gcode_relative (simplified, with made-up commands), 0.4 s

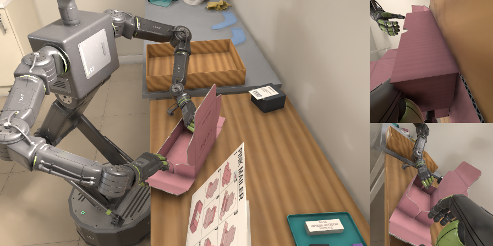R 480 -310 913, 3 34 -94, 9 94 34, 50, tips 15 14 124, 21 79 125, 4 80 126, -12 80 121, -27 82 109. L 528 57 815, 86 -2 -50, -8 98 -18, 0, tips 15 -37 105, 19 -51 108, 6 -46 62, -10 -43 56, -22 -42 51. Base. Camera 855 -857 1639, -33 71 -62, 92 39 -3

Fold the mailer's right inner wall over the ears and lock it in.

T1 G91 G1 X5.3 Y-52.0 Z-56.4 A3.0 B-0.5 C1.2 S50.2
